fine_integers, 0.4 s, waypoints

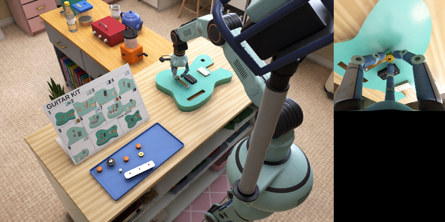R 610 -126 76, 1 0 -100, 40 -92 0, 26, tips 0 -21 145, 19 7 146, -17 13 146. Base. Camera -225 743 1105, 49 -46 -74, -68 -73 1
61035,-12636,7623,30764,6359,157,2575,0,-2059,14513,1934,660,14578,-1690,1344,14645,0,0,0

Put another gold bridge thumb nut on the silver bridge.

59724,-10058,10861,30232,8554,170,3259,0,-2402,14566,2125,1187,14685,-2119,1254,14648,-14,8,2
